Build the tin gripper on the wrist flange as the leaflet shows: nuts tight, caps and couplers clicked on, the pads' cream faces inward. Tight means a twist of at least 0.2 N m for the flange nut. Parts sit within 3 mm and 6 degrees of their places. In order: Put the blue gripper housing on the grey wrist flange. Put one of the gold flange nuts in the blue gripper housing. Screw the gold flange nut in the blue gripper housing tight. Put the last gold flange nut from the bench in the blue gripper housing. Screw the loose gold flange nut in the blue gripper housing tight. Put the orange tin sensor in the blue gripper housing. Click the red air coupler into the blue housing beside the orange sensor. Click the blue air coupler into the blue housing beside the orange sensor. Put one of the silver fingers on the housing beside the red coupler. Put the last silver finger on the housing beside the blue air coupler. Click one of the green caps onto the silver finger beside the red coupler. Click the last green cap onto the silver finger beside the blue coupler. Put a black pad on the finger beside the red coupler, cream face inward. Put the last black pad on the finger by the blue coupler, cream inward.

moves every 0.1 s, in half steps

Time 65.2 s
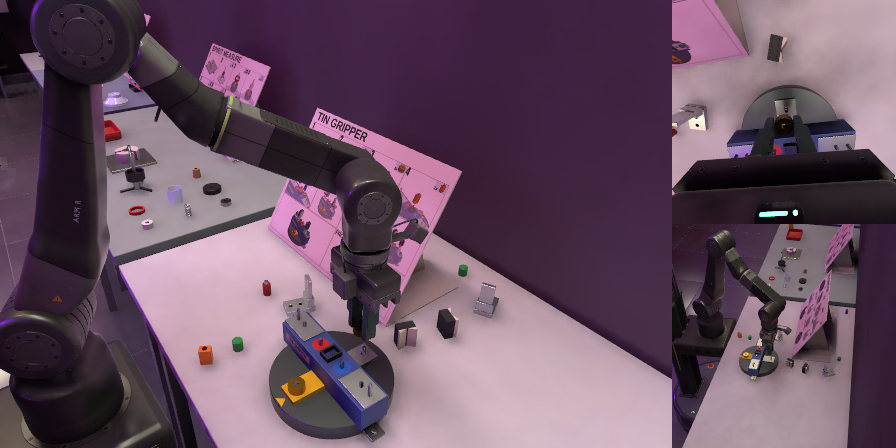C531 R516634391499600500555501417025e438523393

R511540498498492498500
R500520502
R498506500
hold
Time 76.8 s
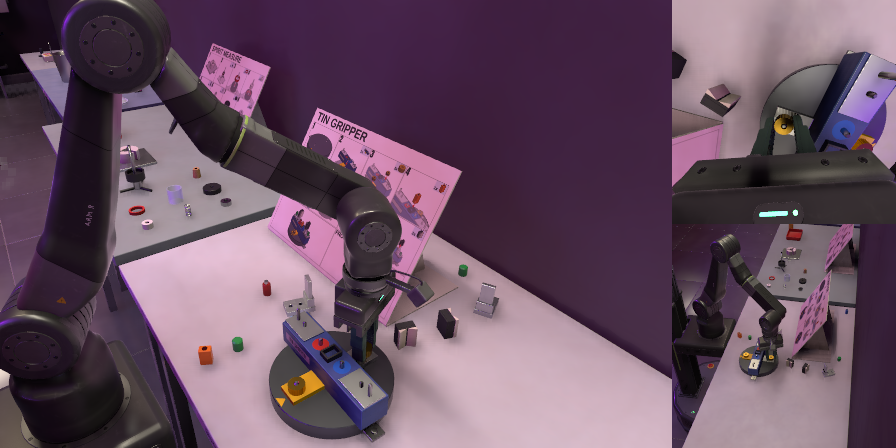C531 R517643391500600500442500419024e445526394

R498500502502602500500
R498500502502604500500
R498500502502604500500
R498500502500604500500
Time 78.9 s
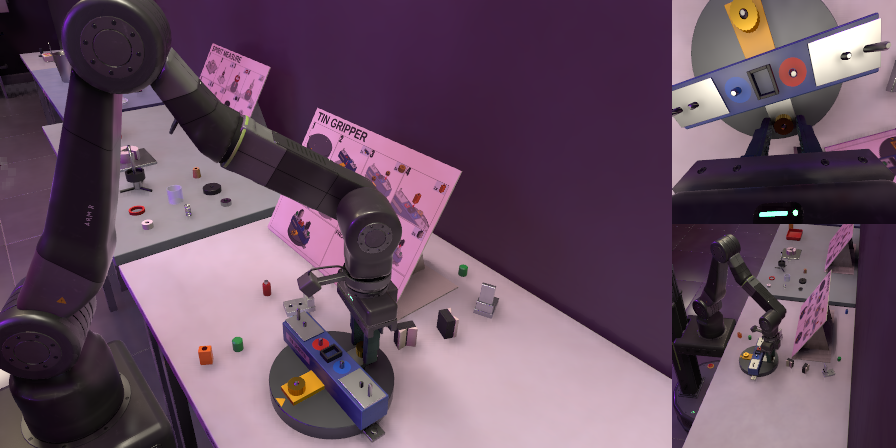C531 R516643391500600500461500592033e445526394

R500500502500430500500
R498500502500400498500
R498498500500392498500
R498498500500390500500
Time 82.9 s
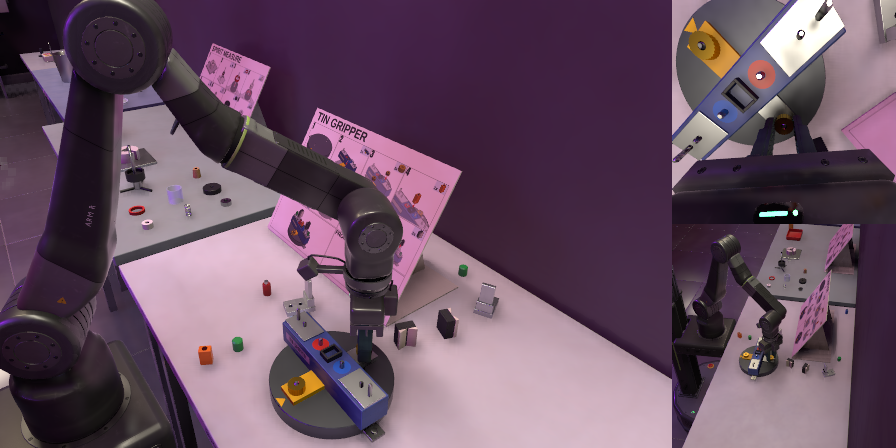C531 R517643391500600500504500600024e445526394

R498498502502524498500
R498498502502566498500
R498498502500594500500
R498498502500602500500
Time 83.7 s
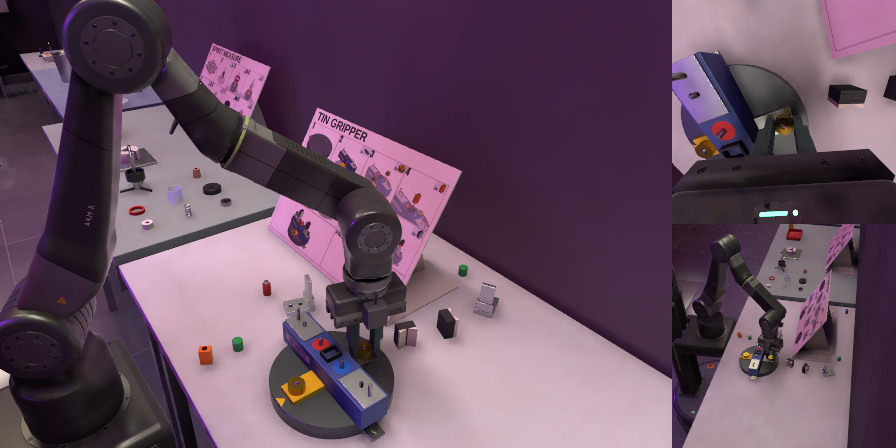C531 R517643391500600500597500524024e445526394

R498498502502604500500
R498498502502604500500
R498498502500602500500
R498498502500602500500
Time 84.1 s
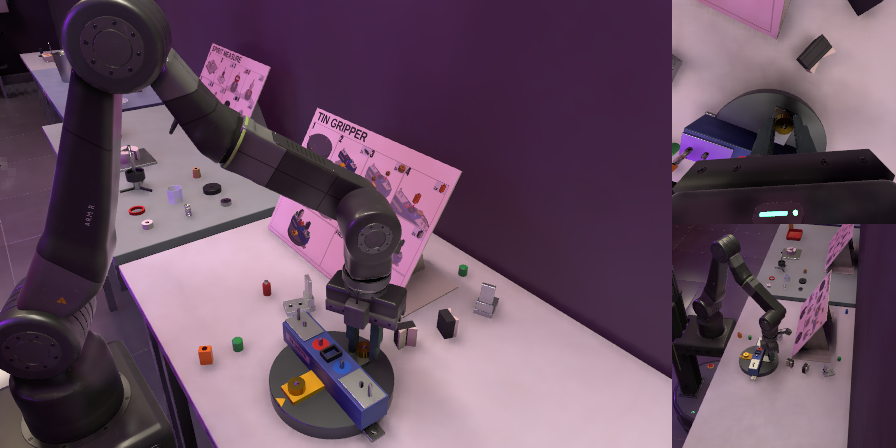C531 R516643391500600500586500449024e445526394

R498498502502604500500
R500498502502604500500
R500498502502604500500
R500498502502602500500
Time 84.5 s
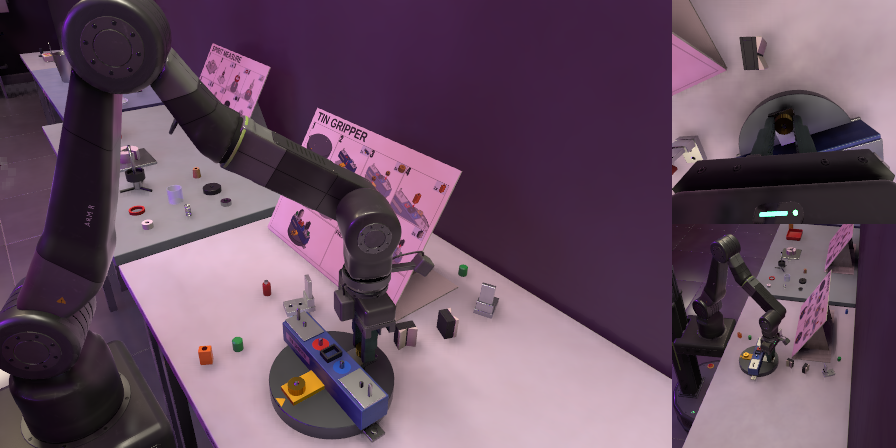C531 R516643391500600500525500403024e445526394

R500498502502602500500
R500498502502604500500
R500498502502604500500
R500498502502602500500
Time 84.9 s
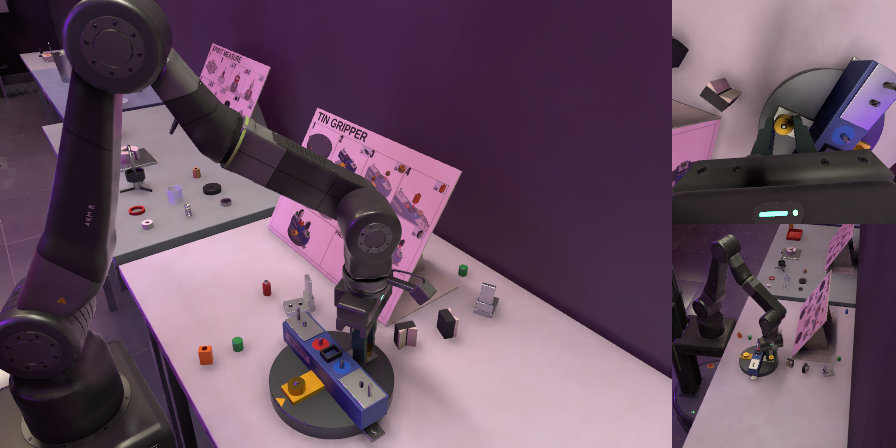C531 R516643391500600500450500414024e445526394

R500498502502602500500
R500498502502604500500
R498498500502604500500
R498498500500604500500
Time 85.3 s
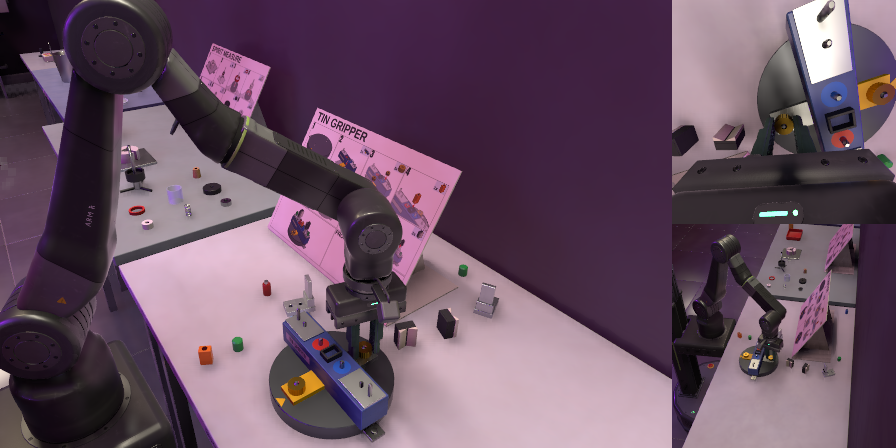C531 R516643391500600500403500474024e445526394

R498498500500604500500
R498498502500602500500
R498498502500602500500
R498498502500604500500
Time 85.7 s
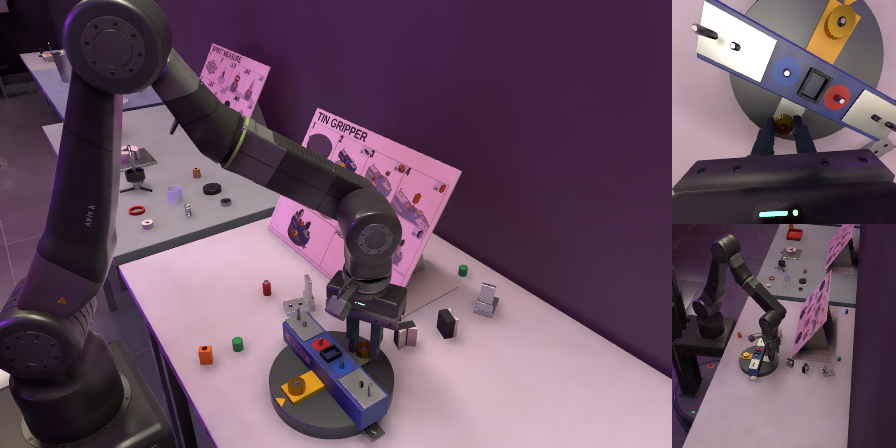C531 R517643391500600500413500550024e445526394

R498498500500604500500
R498498500500602500500
R498498502500580500500
R498498502500538500500
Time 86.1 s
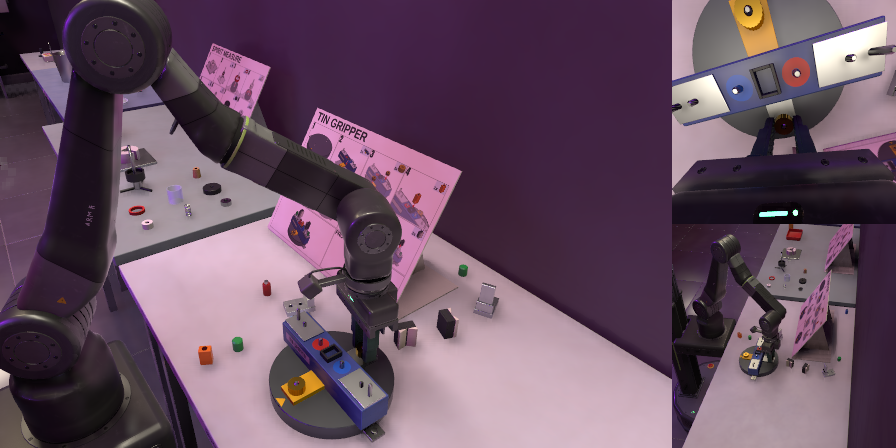C531 R517643391500600500461500592024e445526394

hold
hold
R498498502500500500514
R498498502500500500509
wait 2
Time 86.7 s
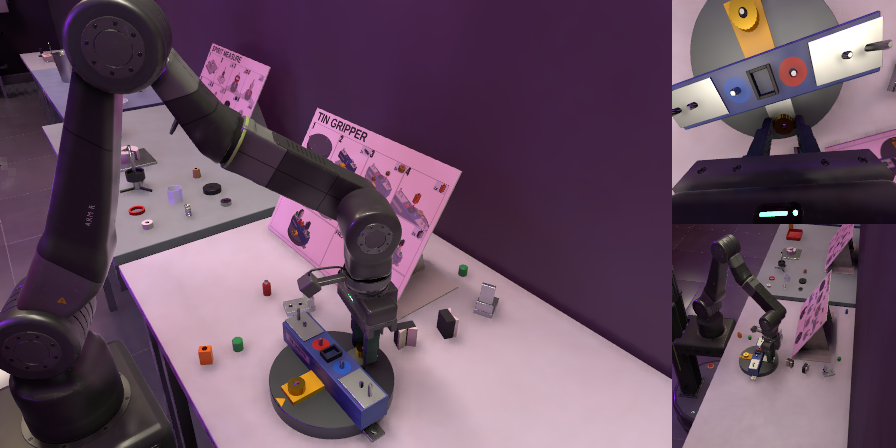C531 R517643391500600500461500592038e445526394

hold
hold
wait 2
R498498500500492500500
R498498500500454500500
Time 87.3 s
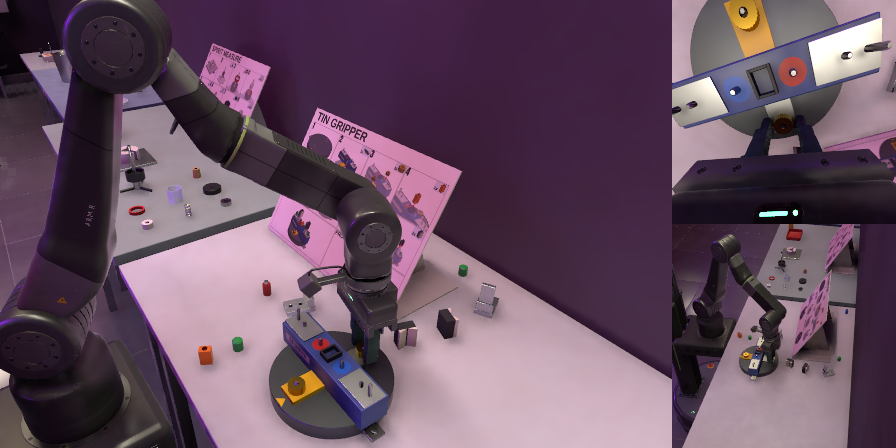C531 R517643391500600500459500591033e445526394

R498500500500414500500
R498500500500394500500
R498498500500390500500
R498498500500390498500
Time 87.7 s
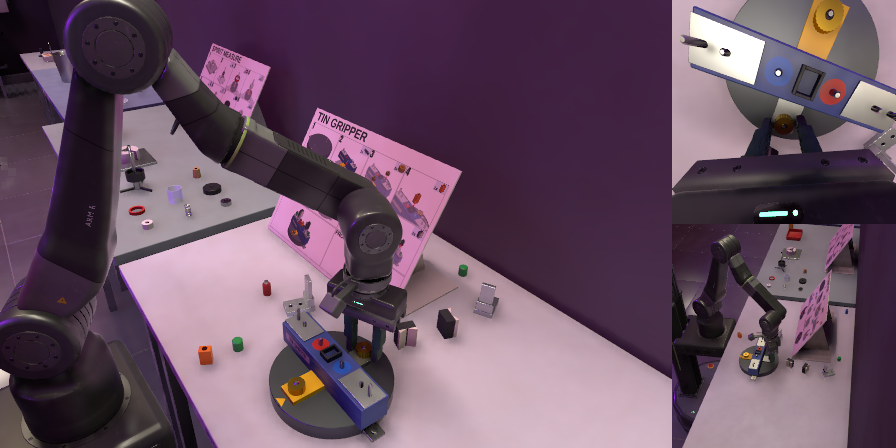C531 R517643391500600500409500541033e445526394

R498498500500390498500
R498498500500390500500
R498498502500390500500
R498500502500388500500
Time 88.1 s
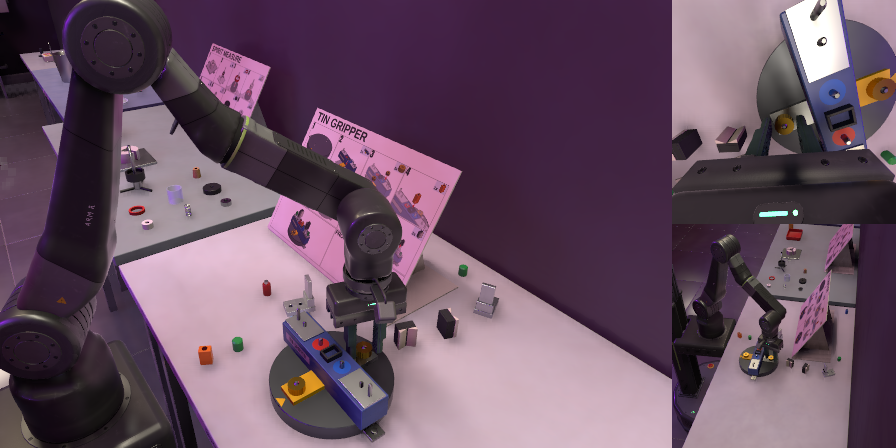C531 R517643391500600501408500460033e445526394

R498498500500388500500
R498498500500390500500
R498498500500390498500
R498498500500390498500
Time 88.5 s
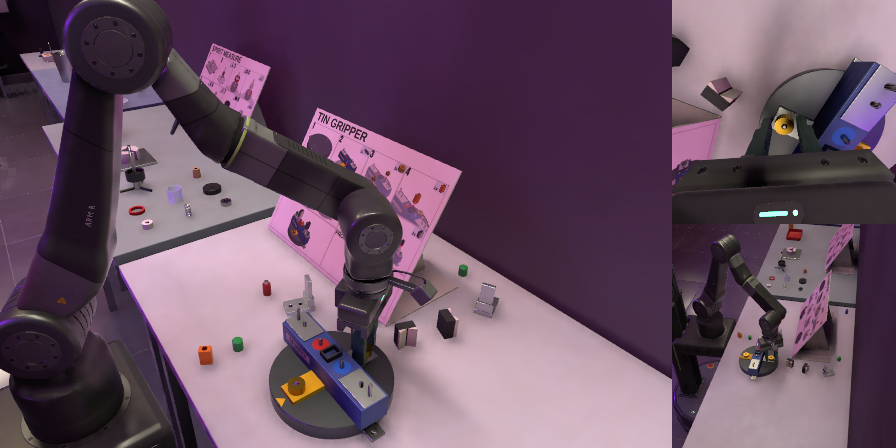C531 R517643391500600501469501405033e445526394

R498498500498390500500
R498500500498390500500
R498500502500390500500
R498498502500390498500
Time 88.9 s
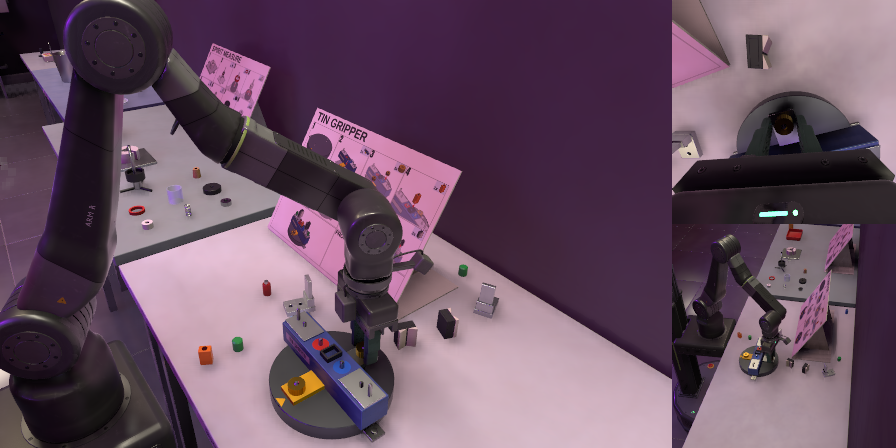C531 R517643391500600501549501413033e445526394

R498498500500390498500
R498498500500390500500
R498498500498390500500
R498498500498390498500
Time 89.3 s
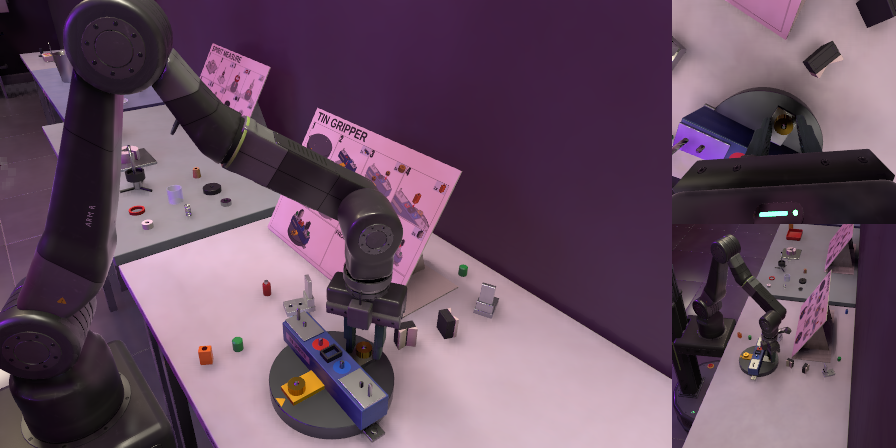C531 R517643391500600500598500478033e445526394

R498498502500390498500
R498500502500390500500
R498500500500388500500
R498498500500388500500
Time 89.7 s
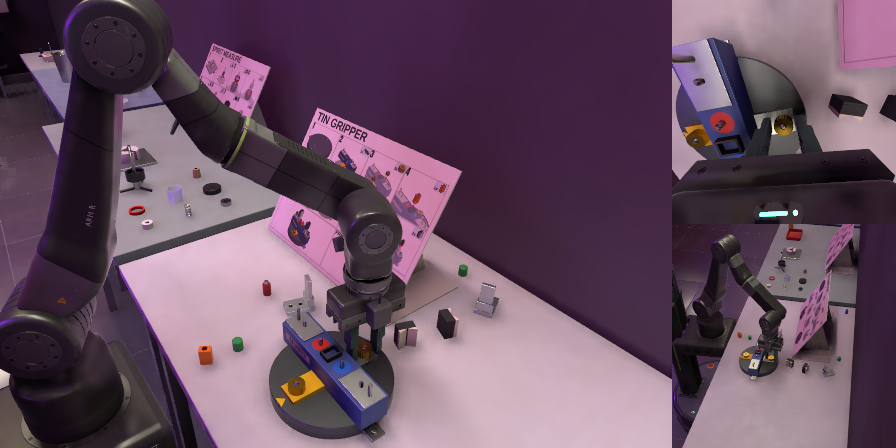C531 R517643391500600501581500558033e445526394

R498498500500390498500
R498498500500390498500
R498498500500398500500
R498498502500436500500
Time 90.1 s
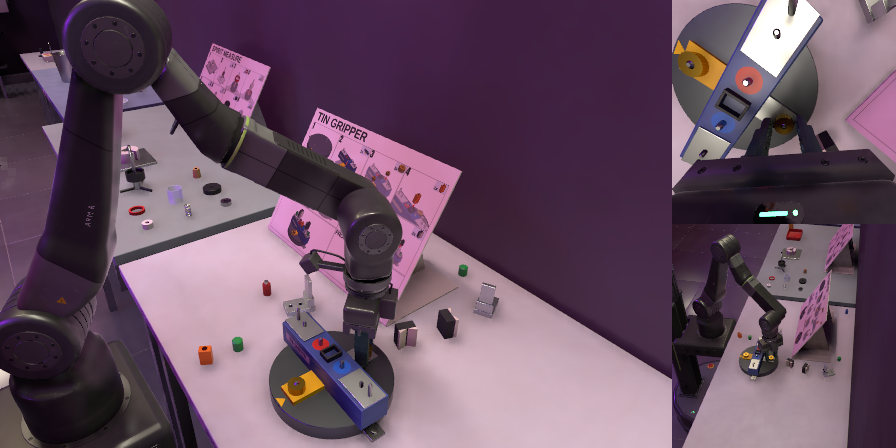C531 R517643391500600501514499599033e445526394

hold
hold
hold
R498498500500500500467
hold
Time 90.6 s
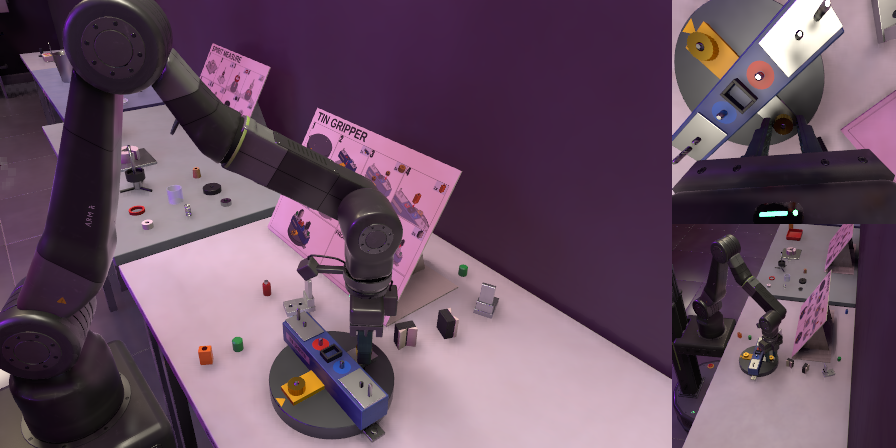C531 R517643391500600501504499600033e445526394

hold
R498500500
hold
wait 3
R498500502500524498500
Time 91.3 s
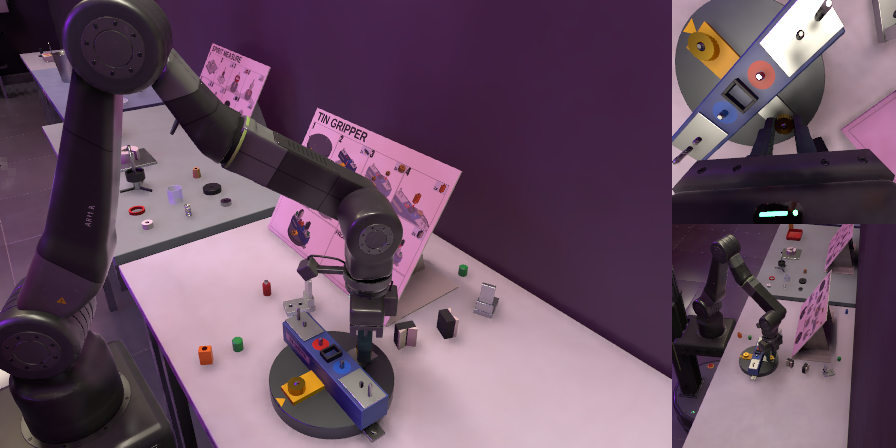C531 R517643391500600501504499600025e445526394

R498500502500568500500
R498500502500600500500
R498500502500610500500
R498500502500610500500
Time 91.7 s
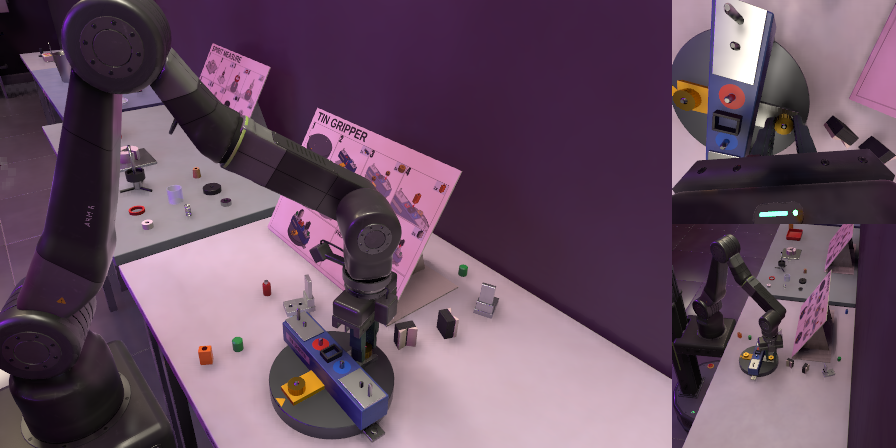C531 R517643391500600501564499577025e445526394

R498500502500610502500
R498500502500610502500
R498500502500612500500
R498500502500612500500
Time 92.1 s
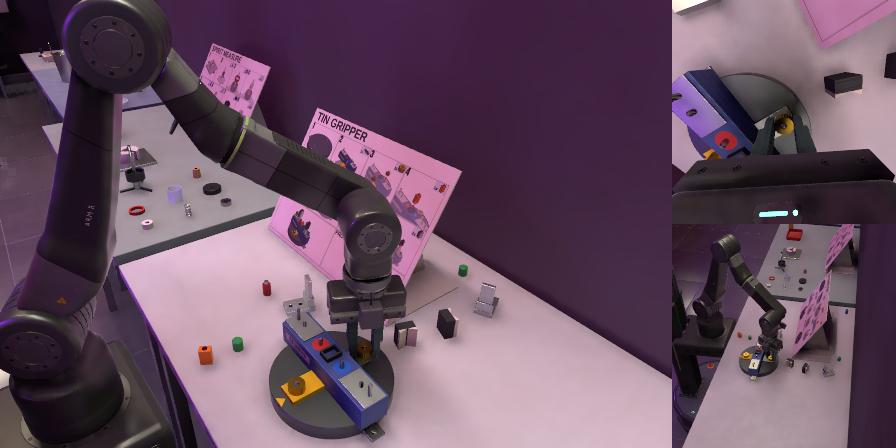C531 R517643391500600500600500504025e445526394

R498500502502610500500
R498500502502610500500
R498500502502610500500
R498500502500610500500
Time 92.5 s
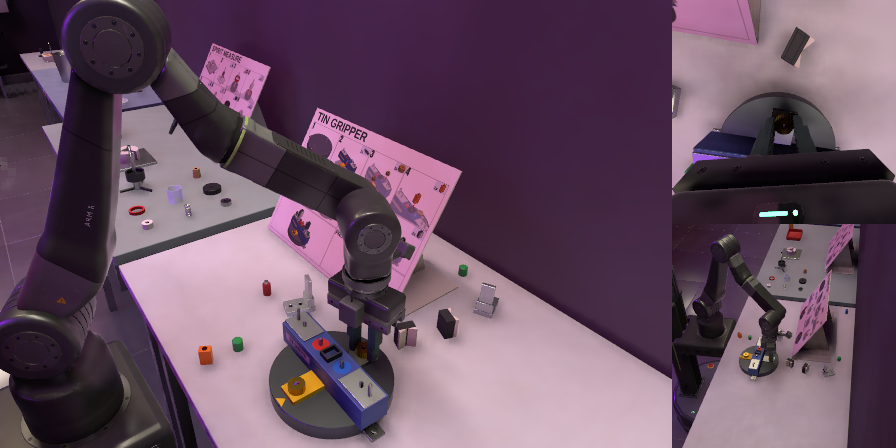C531 R517643391501600500570500429025e445526394

R498500502500610502500
R498500502502610502500
R498500502502612500500
R498500502502612500500
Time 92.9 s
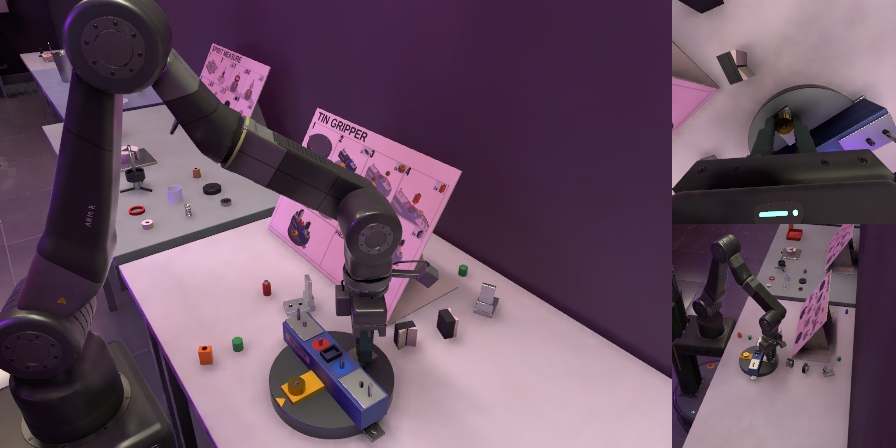C531 R517643391500600500494500400024e445526394

R498500502502610500500
R498500502500610500500
R498500502500610500500
R498500502500610500500
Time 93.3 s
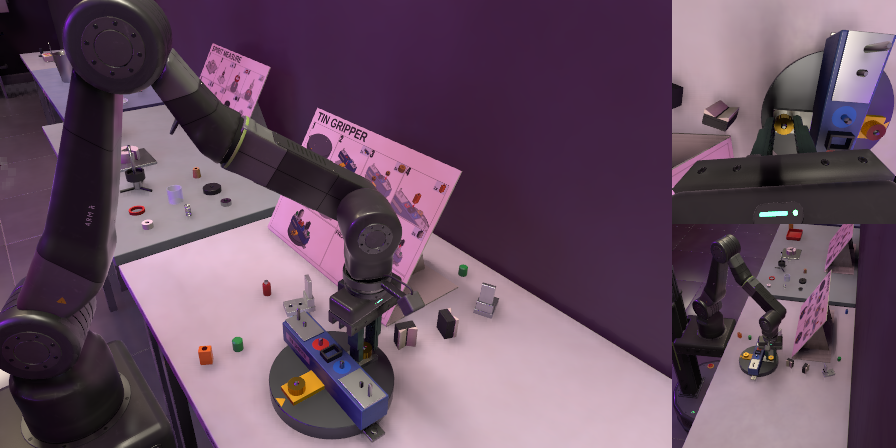C531 R517643391500600500422500437024e445526394

R498500502502612500500
R498500502502612500500
R498500502500610500500
R498500502500610500500
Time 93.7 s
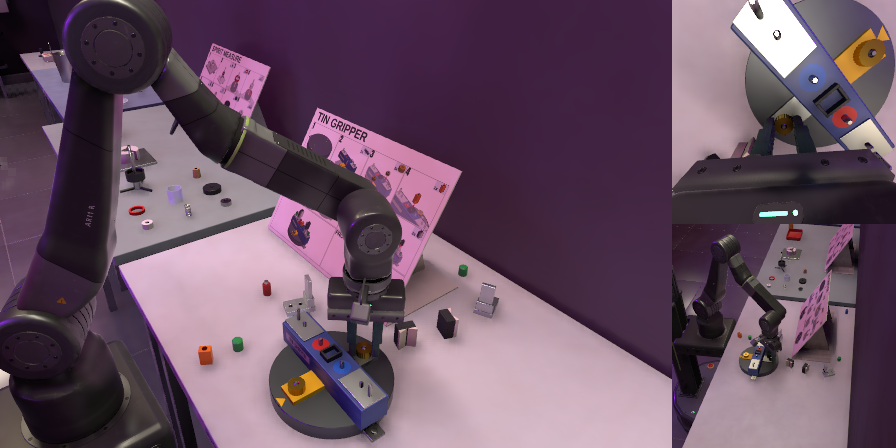C531 R517643391500600500401500516024e445526394

R498500502500610500500
R498500502500610500500
R498500502500610500500
R498500502502586500500
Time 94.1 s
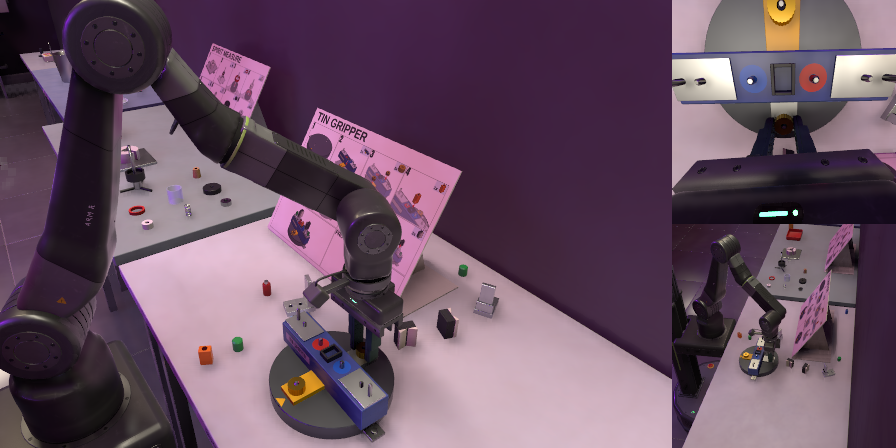C531 R517643391500600500445500584024e445526394

R498500502502542500500
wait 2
R498500502500500500514
R498500502500500500509
hold
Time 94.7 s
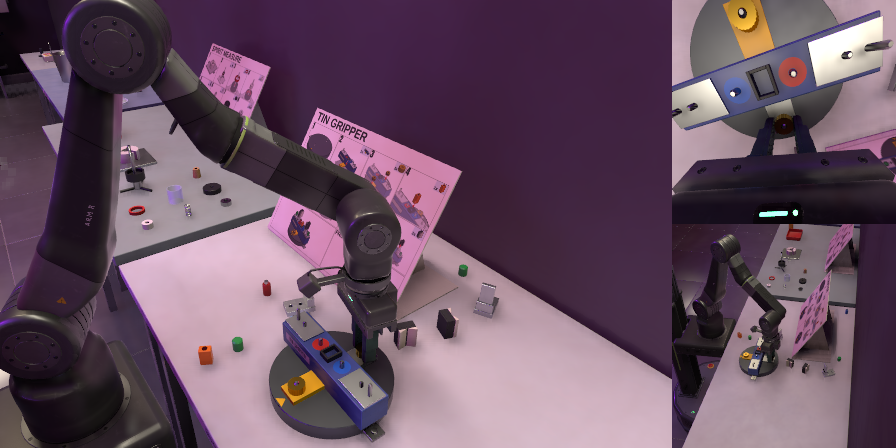C531 R517644391501600500462500592024e445526394

hold
hold
hold
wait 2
R498498500500492500500
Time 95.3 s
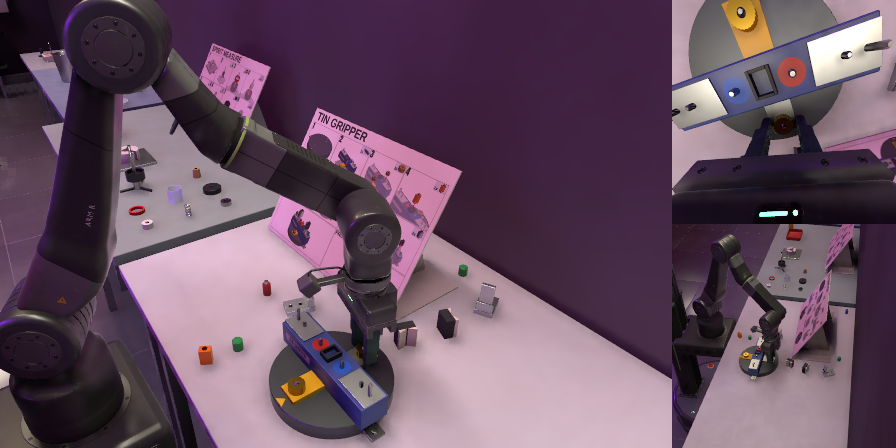C531 R516644391500600500462500592033e445526394

R498498500500454500500
R498498500500412500500
R498498500500394500500
R498498500500390500500
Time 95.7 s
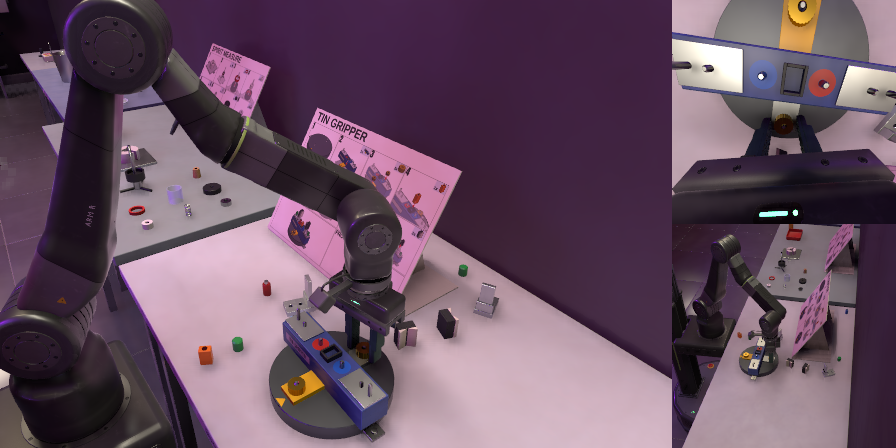C531 R516644391500600500419500559033e445526394

R498498500500388498500
R498498500500390498500
R498498502500390500500
R498500502500390500500
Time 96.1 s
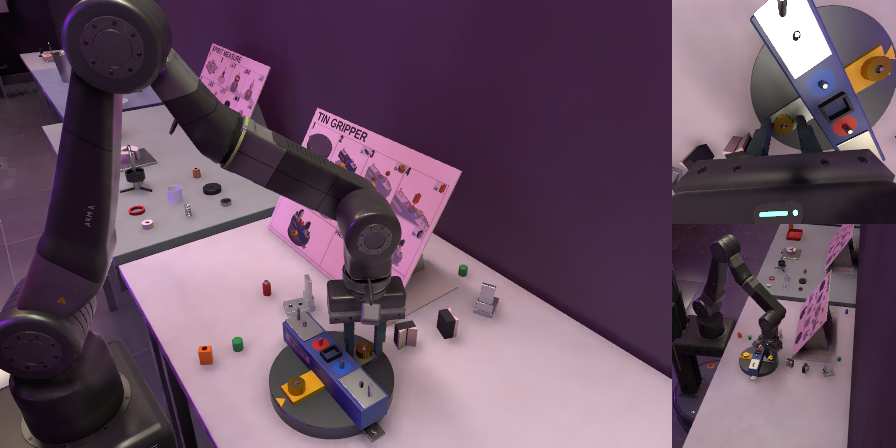C531 R516643391500600501402500480033e445526394

R498500500500390500500
R498498500500390498500
R498498500500390498500
R498498500498390500500
